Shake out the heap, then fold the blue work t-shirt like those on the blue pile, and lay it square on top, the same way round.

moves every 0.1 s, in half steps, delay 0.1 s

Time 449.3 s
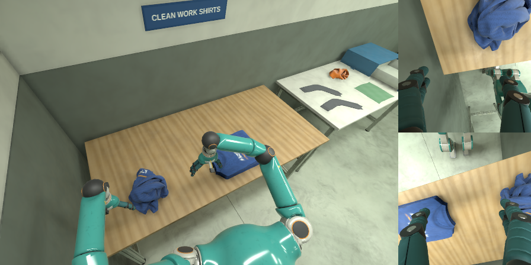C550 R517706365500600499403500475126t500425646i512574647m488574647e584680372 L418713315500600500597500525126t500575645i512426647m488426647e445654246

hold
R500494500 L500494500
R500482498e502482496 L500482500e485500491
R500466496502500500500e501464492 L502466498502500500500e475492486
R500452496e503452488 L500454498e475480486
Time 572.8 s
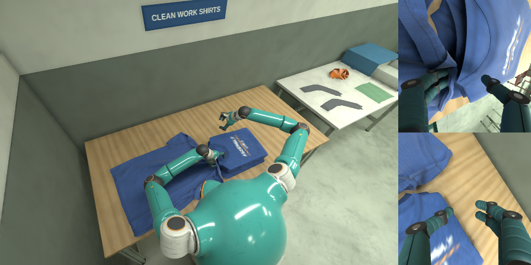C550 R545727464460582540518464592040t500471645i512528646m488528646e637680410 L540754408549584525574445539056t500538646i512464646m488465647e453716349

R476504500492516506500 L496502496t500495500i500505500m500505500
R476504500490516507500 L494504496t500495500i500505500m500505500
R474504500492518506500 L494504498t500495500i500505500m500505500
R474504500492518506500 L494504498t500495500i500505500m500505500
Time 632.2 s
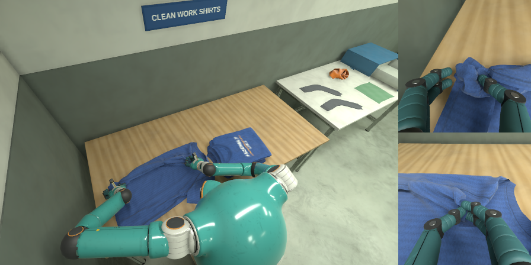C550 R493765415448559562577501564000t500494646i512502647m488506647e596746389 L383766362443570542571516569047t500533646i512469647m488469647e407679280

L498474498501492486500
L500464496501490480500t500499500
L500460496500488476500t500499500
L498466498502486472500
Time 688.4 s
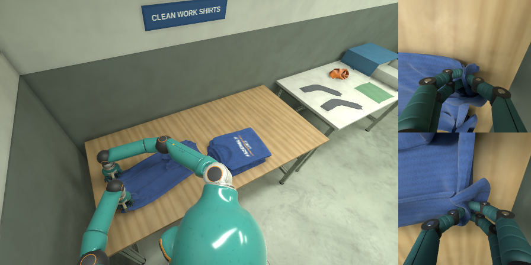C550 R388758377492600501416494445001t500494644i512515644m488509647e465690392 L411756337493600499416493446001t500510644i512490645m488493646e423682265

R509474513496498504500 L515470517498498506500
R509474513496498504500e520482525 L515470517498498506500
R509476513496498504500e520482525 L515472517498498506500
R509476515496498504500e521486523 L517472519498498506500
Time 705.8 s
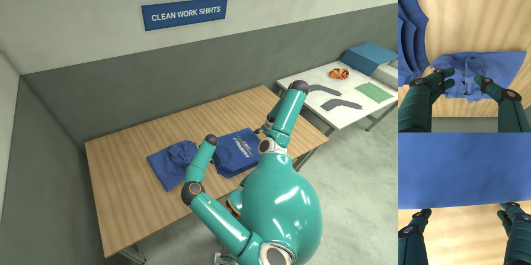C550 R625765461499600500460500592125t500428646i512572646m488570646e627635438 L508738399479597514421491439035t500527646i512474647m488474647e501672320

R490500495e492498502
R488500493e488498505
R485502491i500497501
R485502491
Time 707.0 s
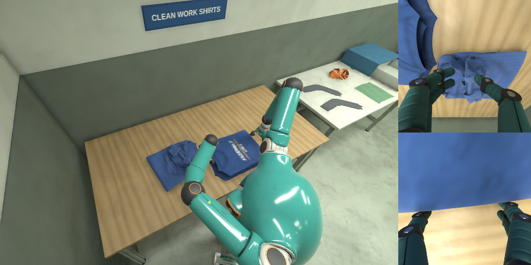C550 R616765456500600500461500592125t500428646i512570647m488570646e618633441 L508738399479597514421491439035t500527646i512474647m488474647e501672320

R486500493
R483500491
R483500491i500499500
R485500491
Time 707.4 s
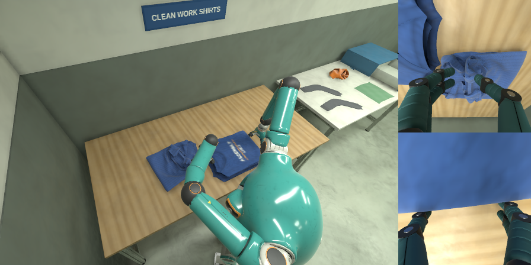C550 R613765454500600500461500592125t500428646i512570647m488570646e614632442 L508738399479597514421491439035t500527646i512474647m488474647e501672320

R488500493
R492500495i500499500
R494500496
hold
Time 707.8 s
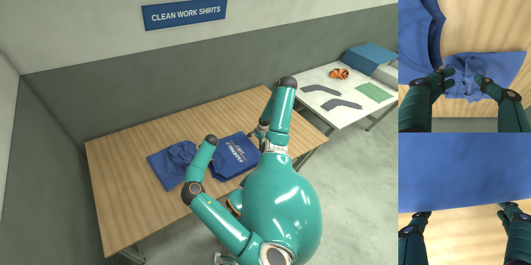C550 R611765453500600500461500592125t500428646i512570647m488570646e612632442 L508738399479597514421491439035t500527646i512474647m488474647e501672320

hold
hold
L500500498500506500500t500495500i500505500m500505500
R502500502 L502500494498512502500
L501502492498520502500t500495500i500505500m500505500
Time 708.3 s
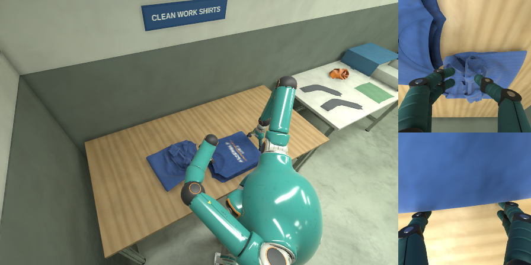C550 R611765453500600500461500592124t500428646i512570647m488570646e612632442 L508738399479597514419491442031t500525646i512476647m488476647e501671319

R502500502i500500499 L503502490496526502500t500495500i500506500m500505500
R504500502i500501500 L503504486496530502500t500495500i500505500m500505500
R506500504 L505506486496534504500t500495500i500506500m500505500
L505508486494536504500t500495500i500506500m500505500
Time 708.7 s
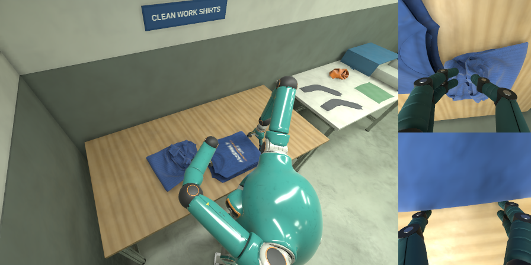C550 R611765453500600499461500592125t500428646i512570646m488570646e613632442 L508739396480597516409488459019t500518646i512482647m488482647e498671317

R504500502 L505508488494538504500t500495500i500506500m500505500
R504500502 L505510490494536504500t500495500i500506500m500505500
R504500502 L505512490494536504500t500495500i500506500m500505500
R504500502 L505514490494536502500t500495500i500506500m500505500
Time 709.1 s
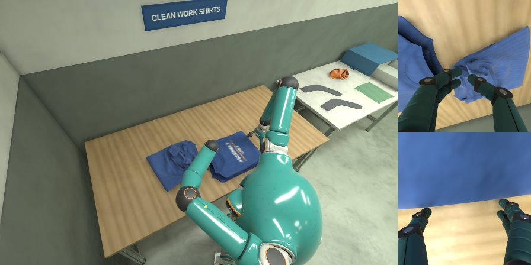C550 R612765454500600500461500592125t500428646i512571647m488570646e614632442 L510741394481597518402483486007t500513645i512489647m488488647e496672314

R504500502 L505514490494536502500t500495500i500506500m500506500
R502500502 L507516492496536504500t500495500m500506500
R502500502 L506516494496536504500t500497499i500503499m500503499
L506518494494538502500t500489495i500510496m500509496
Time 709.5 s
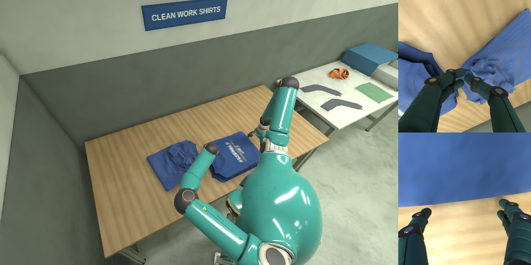C550 R613765454500600500460500592125t500428646i512571647m488570646e615632441 L511744391484597519403481514000t500507646i512495647m488494647e495673313

R502500502 L506518496494538504500t500480489i500517492m500516492
L506520496496536504500t500475484i500521488m500520489
L506520498496536504500
L504522500494536504500t500481488i500516491m500515492
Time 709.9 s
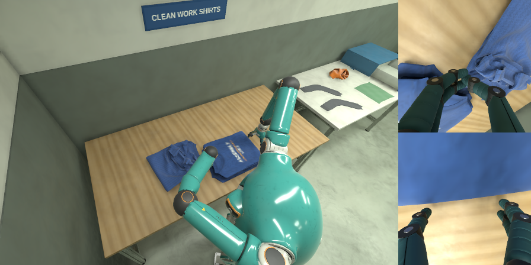C550 R613765454500600500460500592125t500428646i512571647m488570646e615633441 L512748390487597520411479542000t500501643i512499645m488498645e494675312

L506524502494536504500t500479486i500518489m500517490
R502500500 L508528501494536504500
L510532501494536504500
R500500500 L510538503496536504500
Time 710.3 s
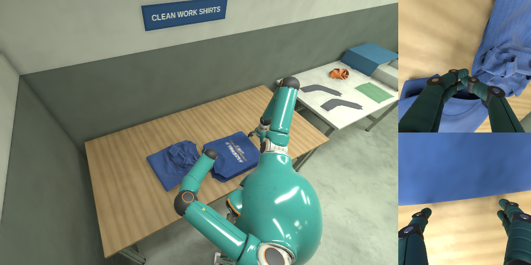C550 R614765454500600500461500592125t500428646i512571647m488570646e615632441 L514754391489598519427479565000t500501643i512499645m488499645e495678313

L510544505496536506500m500517491
L512544505496532506500
L512540503496528504500
L508530503498522502500
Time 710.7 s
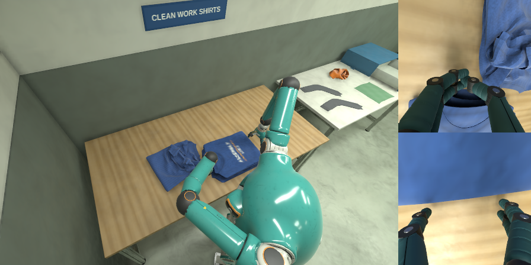C550 R613765454500600500461500592125t500428646i512571647m488570646e615633441 L516763392490598519447479582000t500501643i512500645m488499645e498683316

L506522504498514502500i500517490
L504512504500506502500t500480487m500516491
L504504504
L508500503500500500500
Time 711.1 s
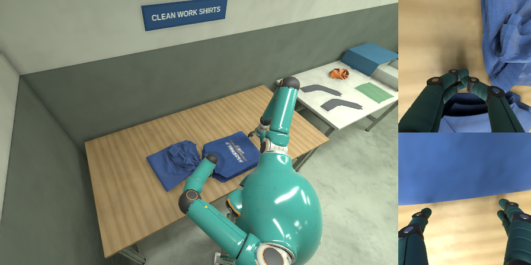C550 R614765454500600500461500592125t500428646i512571647m488570646e615633441 L517767392490598519455479587000t500501643i512500645m488499645e499685317

L510500505
L511500509
L513500509
L513498509
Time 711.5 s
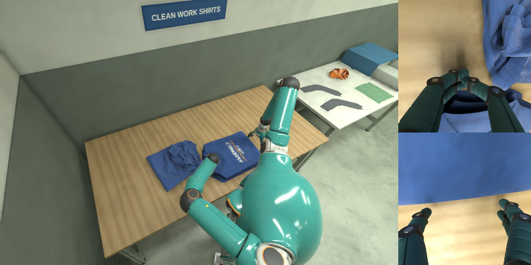C550 R613765454500600500461500592125t500428646i512571647m488570646e615633441 L520767394490598518455479587000t500501643i512500645m488499645e500685319

L513498511
L517500511
L517502511
L515502511
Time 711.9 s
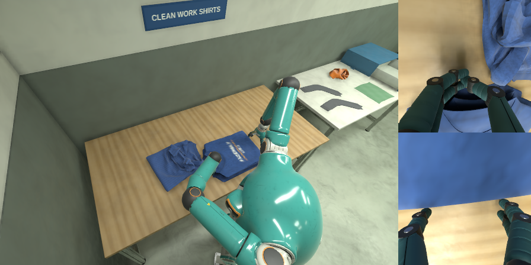C550 R613765454500600500461500592125t500428646i512571647m488570646e615633441 L522767396490598518455479587000t500501643i512500645m488499645e503685321

L515500511
L517500511m500516491
Ri500499500 L517500511
L515500511
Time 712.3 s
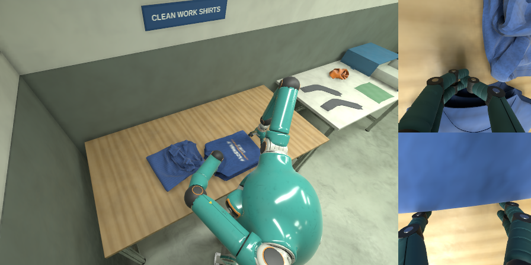C550 R614765454500600500461500592125t500428646i512571647m488570646e615633441 L525767398490598518455479587000t500501643i512500645m488499645e505686323

L513500509
L510500507
Ri500498500
L508502505
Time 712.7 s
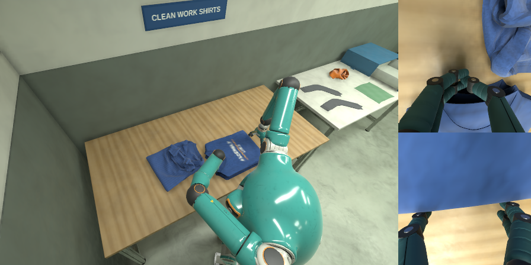C550 R614765455500600500461500592125t500428646i512572646m488570646e615633441 L527767399490598518455479587000t500501643i512500645m488499645e506686324

hold
Rt500500499i500497501
hold
L506500502
Ri500496502
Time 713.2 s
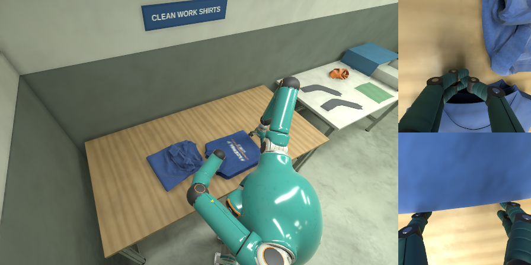C550 R614765455500600500461500592125t500429645i512572646m488570646e616633441 L527767400490598518455479587000t500501643i512500645m488499645e506686324

Rt500499500
Ri500495502
hold
Ri500494502
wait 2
Ri500494502
hold
Rt500500501i500494502
Ri500494502
hold
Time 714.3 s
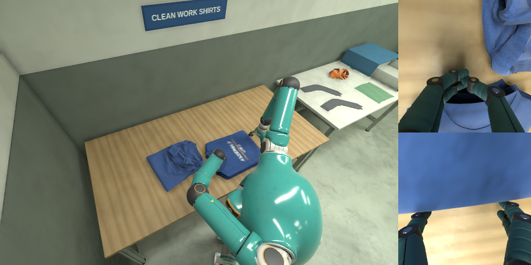C550 R614765455500600500462500592125t500428646i512571647m488570646e615633441 L527767400490598518455479587000t500501643i512500645m488499645e506686324

Ri500494502
hold
hold
hold
Rt500500499i500494501
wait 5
R502500498t500507500i500491500m500493500 L500500498t500482488i500515491m500514492
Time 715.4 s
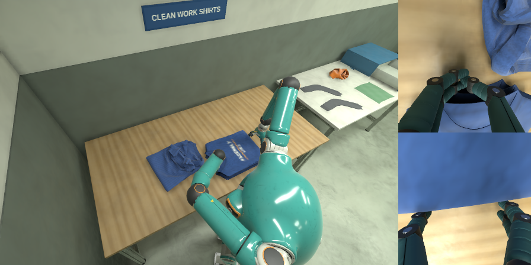C550 R614765455500600500462500592124t500429645i512570647m488570646e615633441 L527767399490598518455479587000t500501643i512500645m488499645e506686324

R510500501t500512500i500487500m500488500 L494500494t500498496i500500497m500500497
R518498507t500512500m500488500 L485498487t500519502i500485501m500480502
R523496513t500508500i500488500m500488500 L477496481t500529503i500471502m500473502
R519492515500498500500t500506500i500488500m500488500 L475492480500498500500m500476503
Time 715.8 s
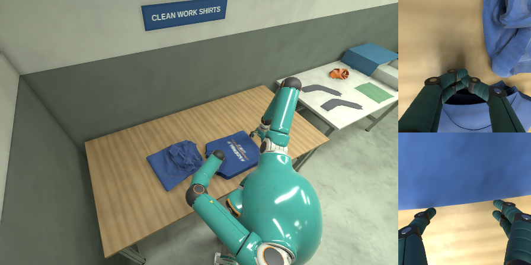C550 R617765456500600500461500592100t500440645i512558646m488558647e620633440 L525767398490598519455479587000t500509643i512493645m488490645e503685322

R511486515500496500500t500505500i500488500m500488500 L479488481500496498500t500517502m500484501
R505468516500490500500t500506500i500488500m500488500 L481478483500490498500i500492500
R497450514500486500500t500507500i500488500m500488500 L483466485500486498500
R493438512500486500500t500508500i500488500m500488500 L487458487502484498500
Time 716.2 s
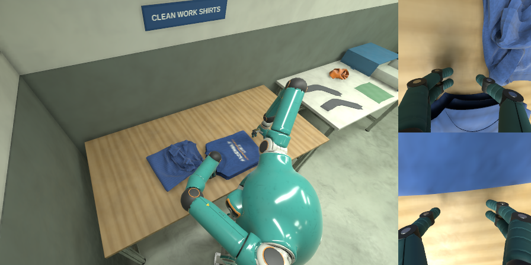C550 R619760459500600500456500590080t500447646i512544646m488544647e624629435 L521763394490598518450479584044t500531646i512470647m488470647e499682318

R491434515500484500500t500509500i500489500m500489500 L489456491502484496500
R489446517500482500500t500509500i500495500m500495500 L490464493500482496500
R483462517500480500500t500509500i500496500m500495500 L488474495500480496500
R471472518500476500500t500511500e495492490 L486480497500476496500
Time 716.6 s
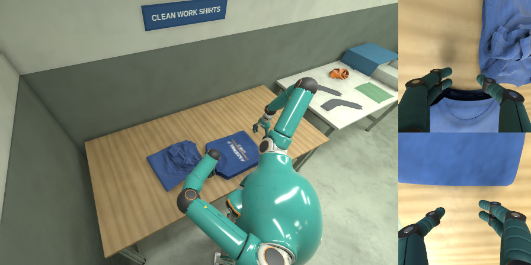C550 R616747462500600500445500583059t500457646i512533647m488534647e628623426 L518754392490598518439480577045t500531646i512469647m488469647e497678315

R457476519500472500500t500503500i500496500m500496500 L486482497500472496500
R441480518500470500500t500511498i500489498m500489498 L488486499500470494500
R427480517500470500500t500502500i500499500m500499500 L488486499502470494500e498488496
R415482515500470500500t500512498i500494499m500494499 L488488497500472494500
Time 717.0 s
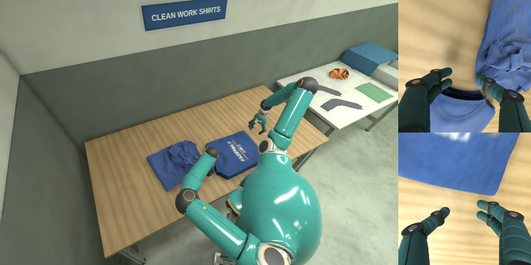C550 R606742467500600500429500570042t500467645i512527646m488526646e625623427 L516751391491598516424483562045t500531646i512469647m488469647e496676314

R405484514500470500500t500500501i500505501m500505501 L486488497500472496500
R398486510500470500500 L486490499500470494500
R394488505500470500500t500496501 L488490499500470494500
R394490503500470500500 L488492499500472494500
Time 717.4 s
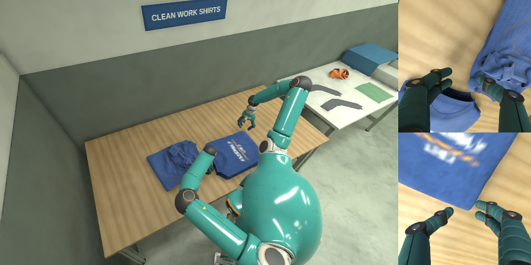C550 R584739469501600499415501552043t500469646i512529647m488529647e620626434 L513748391491599514411486544045t500531646i512469647m488469647e495675314

R394492499500470502500 L488492499502472496500
R397492494500470502500 L490496499502470496500
R403494490502470500500 L490496499500472494500
R409498486502470500500 L490498497500474494500
